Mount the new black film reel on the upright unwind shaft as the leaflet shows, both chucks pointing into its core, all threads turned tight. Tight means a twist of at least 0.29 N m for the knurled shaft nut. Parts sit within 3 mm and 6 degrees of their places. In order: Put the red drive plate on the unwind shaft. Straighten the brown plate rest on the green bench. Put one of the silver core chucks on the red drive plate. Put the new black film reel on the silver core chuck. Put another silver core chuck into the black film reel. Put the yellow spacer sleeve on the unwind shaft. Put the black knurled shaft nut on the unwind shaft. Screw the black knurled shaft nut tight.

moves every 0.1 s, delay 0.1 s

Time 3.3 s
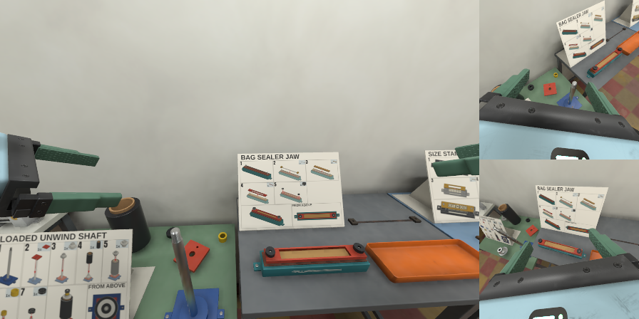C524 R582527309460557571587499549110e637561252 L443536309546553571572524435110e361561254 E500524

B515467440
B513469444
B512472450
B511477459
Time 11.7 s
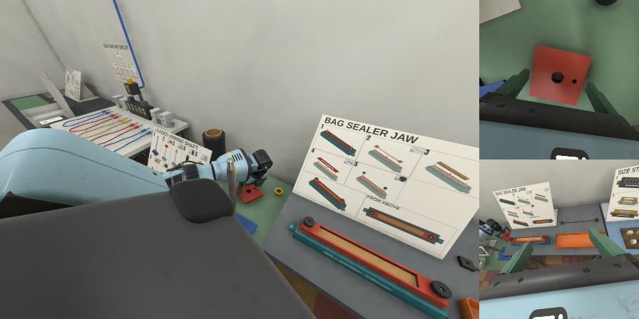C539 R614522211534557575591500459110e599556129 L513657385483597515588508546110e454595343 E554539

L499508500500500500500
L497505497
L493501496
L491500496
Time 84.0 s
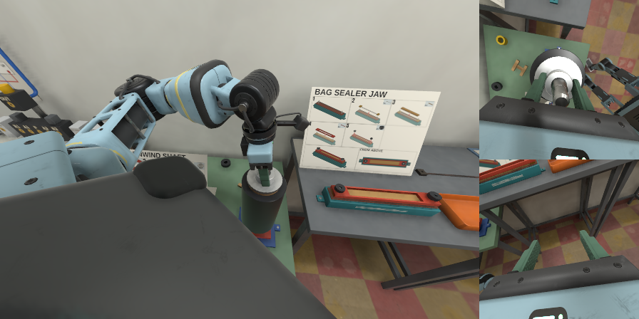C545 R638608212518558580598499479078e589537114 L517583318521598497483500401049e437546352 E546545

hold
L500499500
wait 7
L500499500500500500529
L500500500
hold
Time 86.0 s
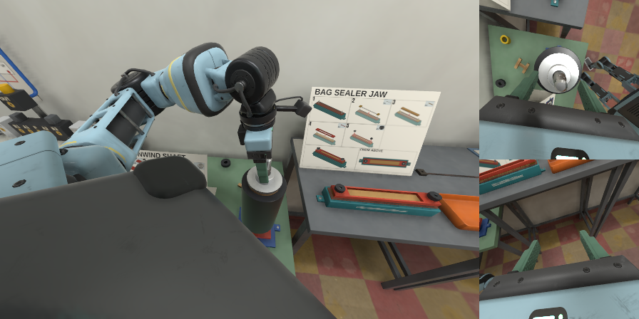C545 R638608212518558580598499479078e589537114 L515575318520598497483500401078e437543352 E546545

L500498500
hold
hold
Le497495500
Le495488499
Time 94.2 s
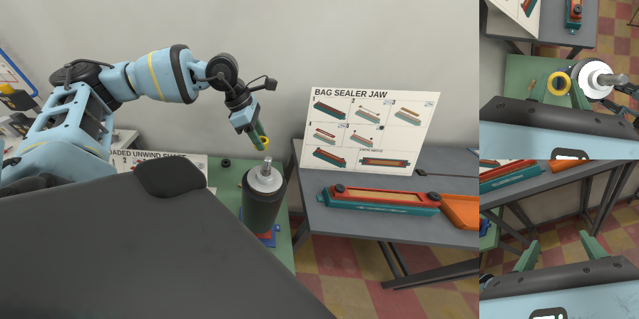C545 R638608212518557580598499479078e589537114 L516573341549586487475500403041e413536344 E546545

L488467474499507500500
L492476481499505500500
L496486488
L499494495
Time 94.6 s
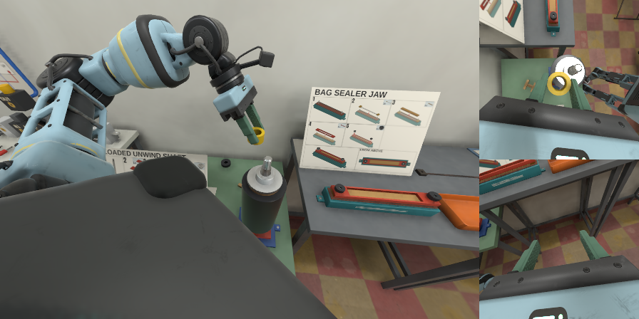C545 R638608212518557580598499479078e589537114 L511559330548586482465500406041e410534342 E546545

hold
hold
L507500491e505493501
L514500481
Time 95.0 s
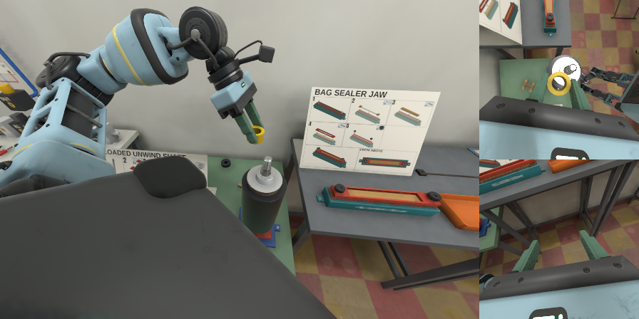C545 R638608212518558580598499479078e589537114 L510558329547586481464500407041e410533342 E546545

L518503475
L518508474
L511515483
L503519495
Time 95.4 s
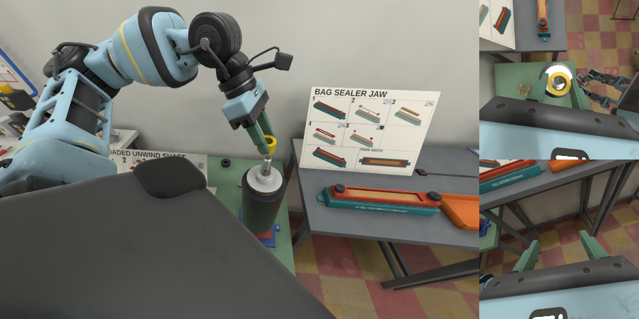C545 R638608212518558580598499479078e589537114 L517559319547586482464500407041e417529345 E546545

L500521500
L499522500
L500520500
L500516500
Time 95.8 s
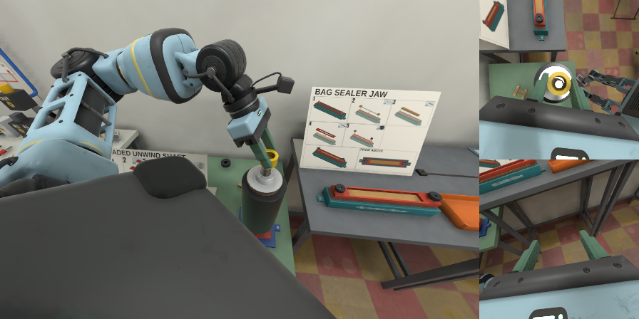C545 R638608212518558580598499479078e589537114 L518568317547586481464499407041e417532345 E546545

L500511500
L500510500501500500500
L501509501
L501510500
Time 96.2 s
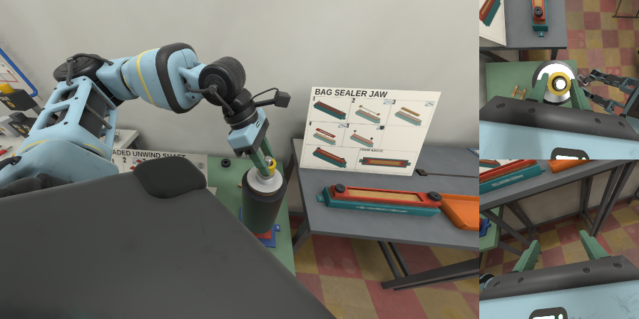C545 R638608212518558580598499479078e589537114 L518574317547586482464500407041e417534345 E546545

L501507500
L501503500
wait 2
L500500500
hold
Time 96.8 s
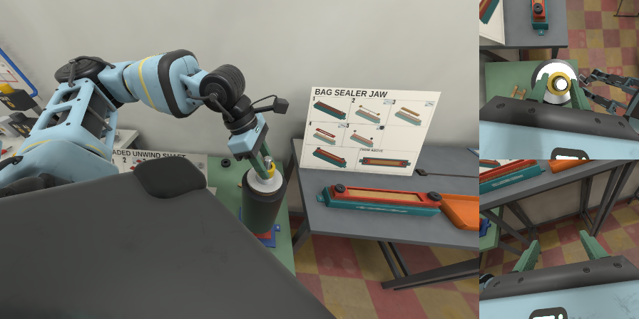C545 R638608212518558580598499479078e589537114 L518577317547586482464500407041e417535345 E546545

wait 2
L501500500500500500540
L501500500500500500540
L500500500500500500533
hold
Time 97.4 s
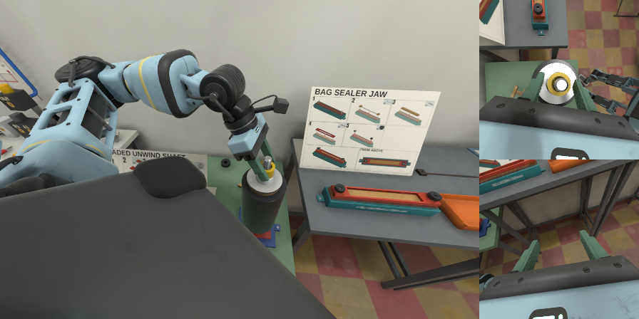C545 R638608212518558580598499479078e589537114 L518577317547586482464500407063e417535345 E546545

hold
hold
L498496501
L493487503
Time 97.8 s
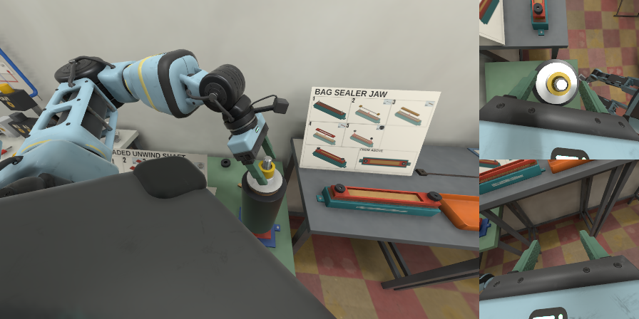C545 R638608212518558580598499479078e589537114 L518577317547586482464500407082e417535345 E546545

L487483508500501501500
L483489516500504502500
L482502524501507503500
L483519533502510504500
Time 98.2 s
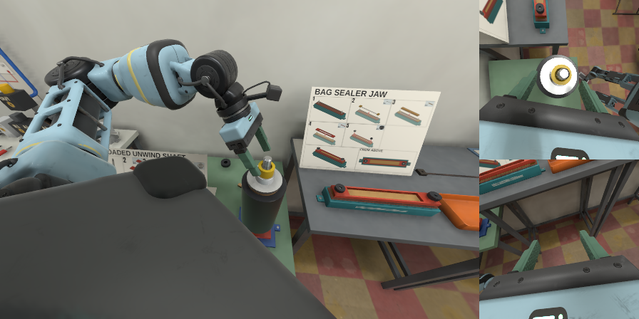C545 R638608212518557580598499479078e589537114 L513571321546587481462500408082e412535343 E546545

L484532538502512505500
L484537539503513506500
L484538539504513506500
L484538539505513506500
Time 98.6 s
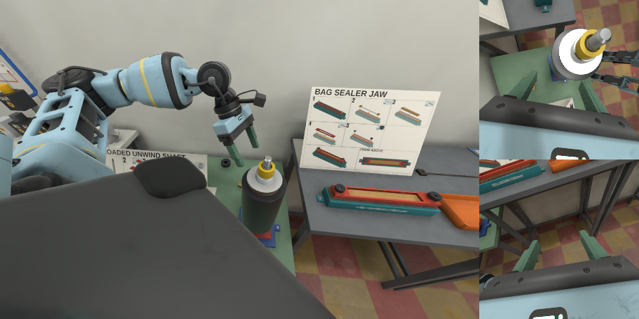C545 R638608212518558580598499479078e589537114 L506583337536590476446500416082e409540342 E546545

L484539540505514506500e509502505
L485539540505514506500
L485537539506514506500
L485538539507515506500
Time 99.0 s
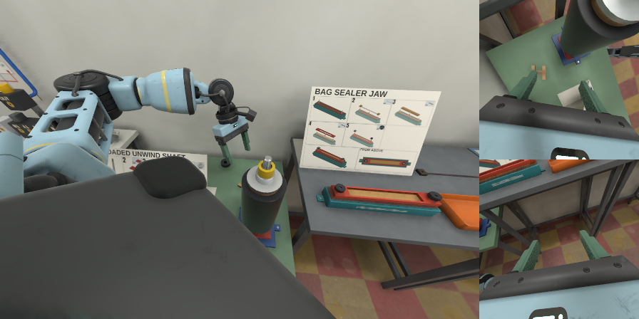C545 R638608212518558580598499479078e589537114 L499599354523594476430499429082e413541344 E546545

L485538539507515505500
L485539539507514505500
L486539539508513505500
L487539539508513504500
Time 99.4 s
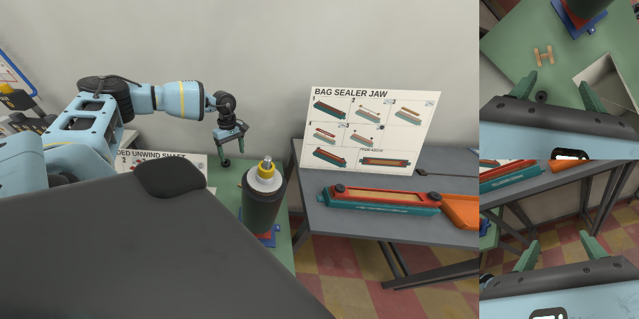C545 R638608212518558580598499479078e589537114 L492616371511598482416499446082e419545347 E546545

L487539539508513503500e522509507
L487539539508512503500
L487538539508511503500
L488538536507510502500
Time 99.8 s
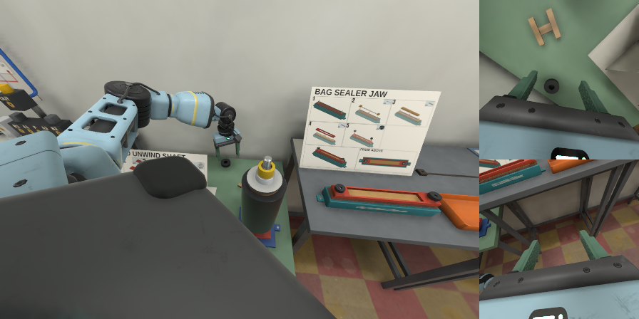C545 R638608212518558580598499479078e589537114 L487634389503600491407500463082e429549350 E546545

L490534531506508501500
L493527522504504501500
L497518513
L500508506
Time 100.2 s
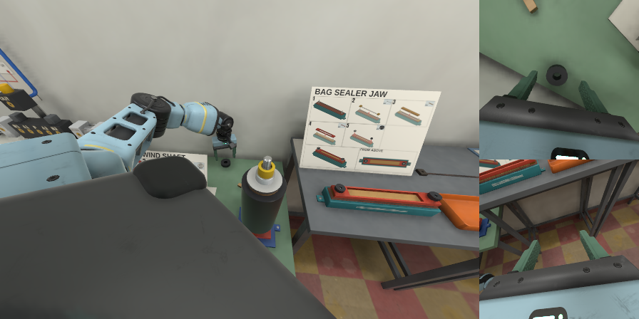C545 R638608212518558580598499479078e589537114 L482649402500600498404499473082e438557351 E546545

hold
hold
hold
L500508501501500500500
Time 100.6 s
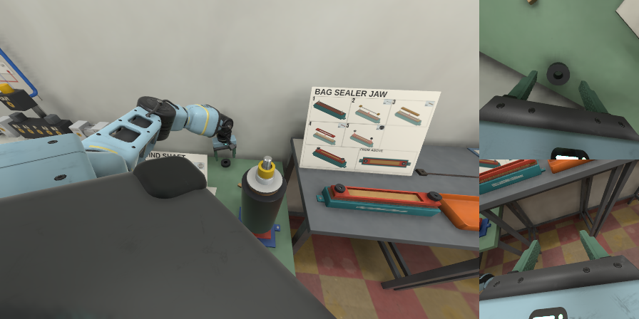C545 R638608212518558580598499479078e589537114 L482651403500600499404500473082e439559351 E546545

L500516502
L500521503501499500500
L500522503
L500519502
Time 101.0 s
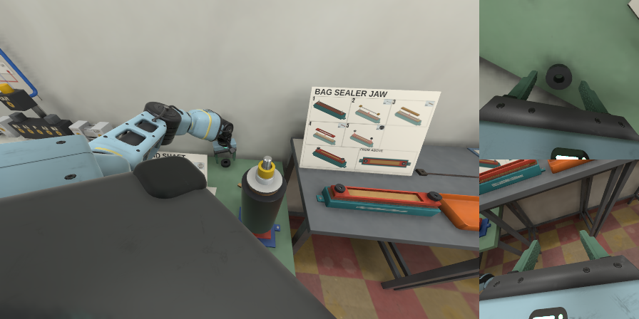C545 R638608212518558580598499479078e589537114 L482658404500600500404500472082e442563350 E546545

L500514501
L500507501
hold
L500500500
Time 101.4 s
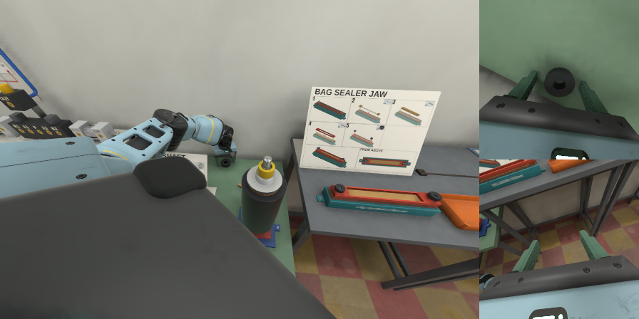C545 R638608212518558580598499479078e589537114 L482663405500600500404500472082e446568349 E546545

hold
L500500500500500500460
L500500500500500500460
L500500500500500500465
hold
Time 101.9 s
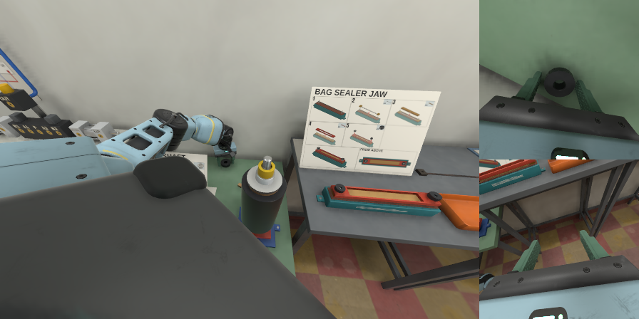C545 R638608212518558580598499479078e589537114 L482663405500600501404500472059e446568349 E546545

hold
hold
L500498500
L500489500
L501477499500499500500
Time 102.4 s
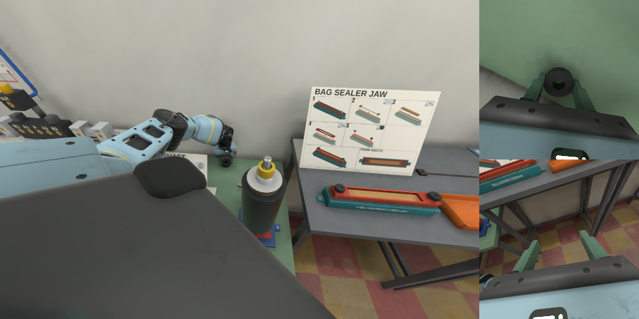C545 R638608212518558580598499479078e589537114 L482663405500600501404500472051e446567349 E546545

L502468490500494500500
L503462479500489500500
L504459472500486499500e467468500
L505458468500484499500
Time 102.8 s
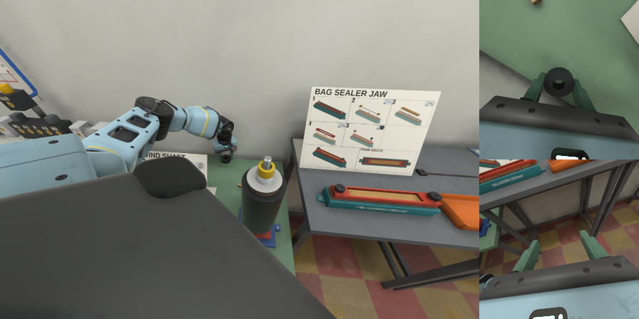C545 R638608212518558580598499479078e589537114 L482650400500600501407500464051e436557350 E546545

L506458466499483500500
L507459466499483500500
L508459466499483500500
L508459465499482500500
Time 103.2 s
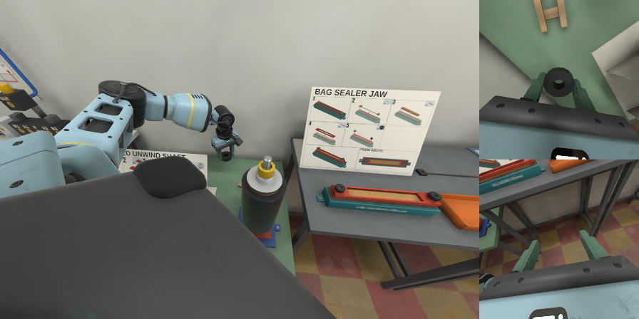C545 R638608212518557580598499479078e589537114 L485631386500600501418501443051e423547348 E546545

L509459465499481500500
L509459465499481500500
L509460465499481500500e494488497
L509460464499481500500
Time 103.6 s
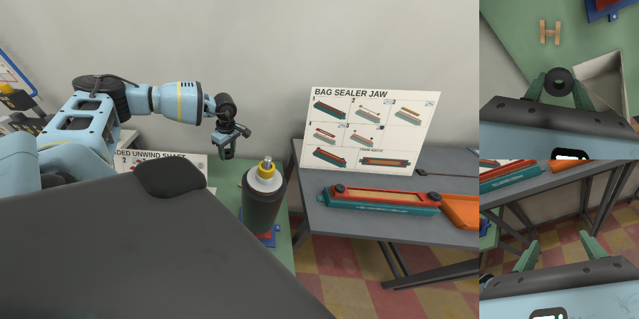C545 R638608212518557580598499479078e589537114 L488613371500600501437501422051e416543346 E546545

L511460464500481500500
L511461464499481501500
L511460464499482500500
L512460464499482500500
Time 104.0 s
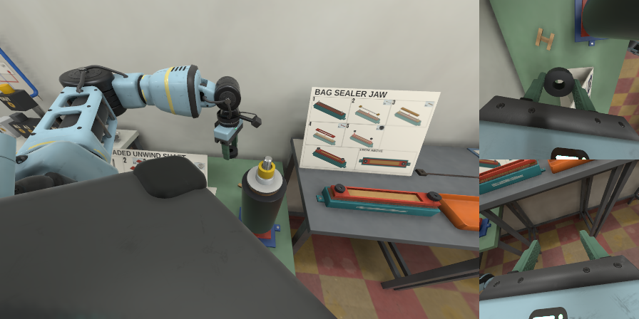C545 R638608212518558580598499479078e589537114 L492596355500600501462501408051e416538345 E546545

L512460464499482500500e513482503
Re500499500 L513461463499482500500e516479503
L514462463499483500500e518476502
L514462463499484500500e520477502
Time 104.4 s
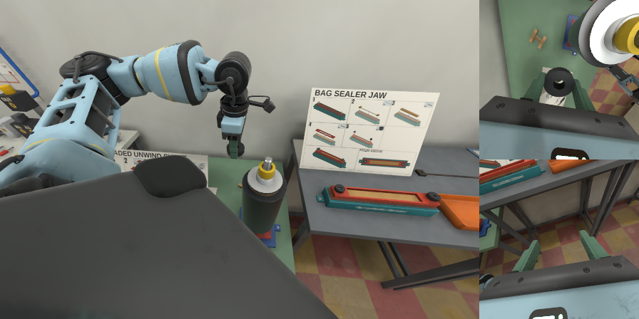C545 R639608212518557580598499479078e590538115 L497580340500600501488501401051e421532346 E546545

L514461464500485500500
L514466467500486500500
L512475475499489500500
L509484483499493500500
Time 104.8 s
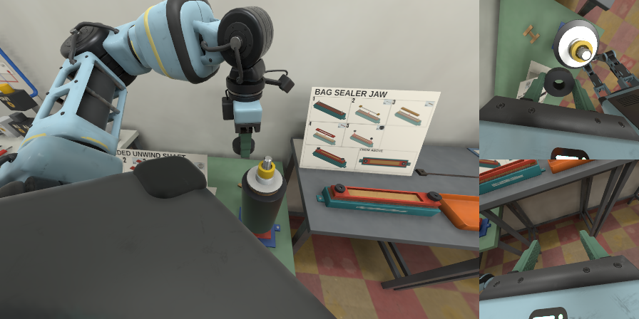C545 R638608212518558580598499479078e589537114 L503563324500600501511501401051e430520347 E546545

L504493492
L501497498500499500500
hold
hold
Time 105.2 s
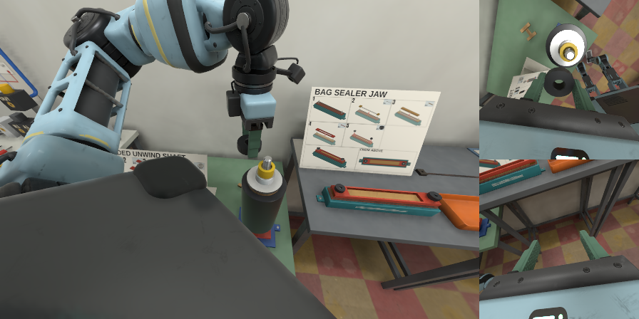C545 R638608212518558580598499479078e589537114 L505559319499600500518500402051e434517346 E546545

L512500499
L523501498499500499500
L527506497
L525512498e522495500
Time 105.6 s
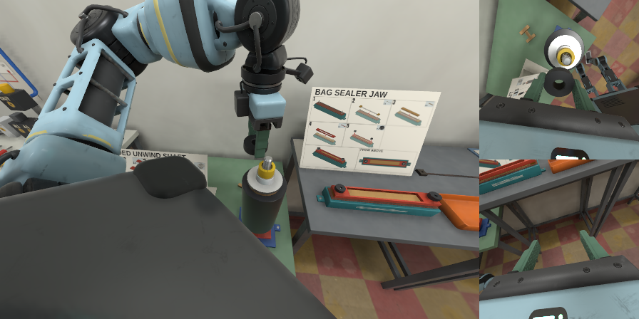C545 R638608212518558580598499479078e589537114 L510559319500600500518500402051e439516347 E546545

L515516499e513500501
L505516499
L500516500
L499513501
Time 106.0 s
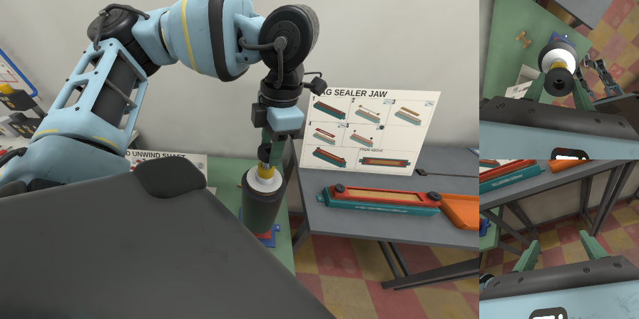C545 R638608212518558580598499479078e589537114 L516565318500600499518499402051e445516347 E546545

L500508500
L500502500
hold
hold
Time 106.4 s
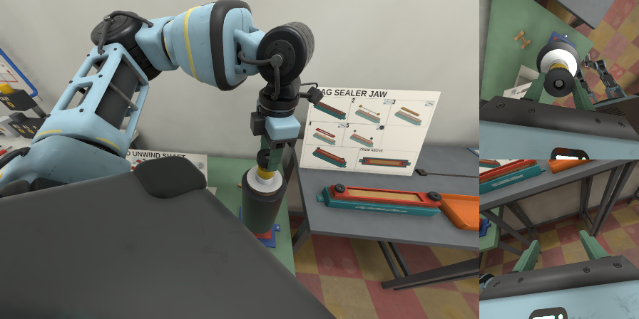C545 R638608212518558580598499479078e589537114 L516569318500600499518499402051e445518348 E546545

L500500500500509500500
L500501500501525500500
L500502500501536500500
L500502501500539500500
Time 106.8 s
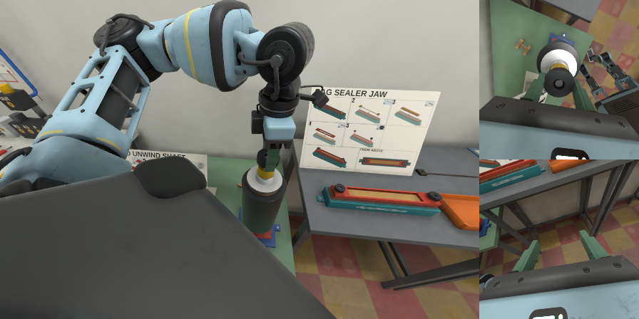C545 R638608212518558580598499479078e589537114 L516569318501600500493500400051e445519348 E546545

L500502501500539500500
L501501501500539500500
L501501501500539500500
L501501501501540500500
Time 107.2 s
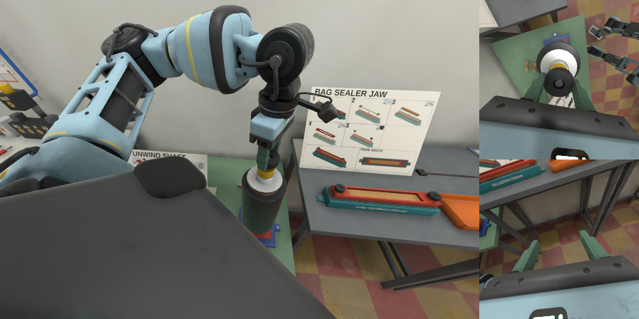C545 R638608212518557580598499479078e589537114 L516569318500600499438500421051e446522349 E546545

L501501501501540500500
L501501501500540500500
L501500501500539500500
L501501501500539499500
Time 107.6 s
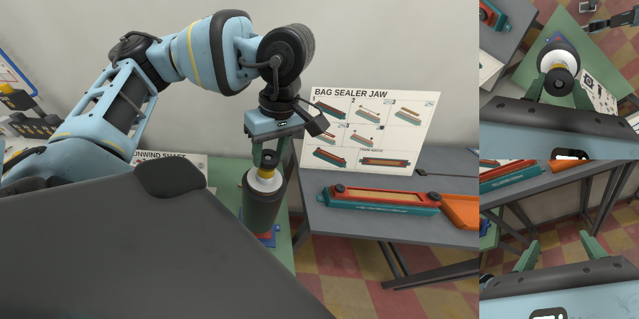C545 R638608212518558580598499479078e589537114 L516569318500600499405500470050e447525350 E546545

L501501501500540499500
L501501501500540499500
L501501501500539499500
L501501501500539499500
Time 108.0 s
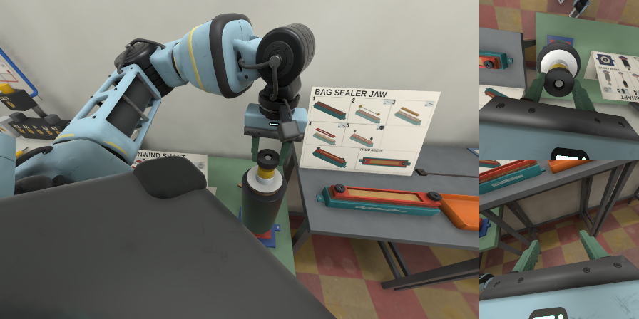C545 R638608212518557580598499479078e589537114 L516569318500600499404500528050e448529351 E546545

L501501501500540499500
L502501501500540499500
L502501501500540499500
L502501501500540499500
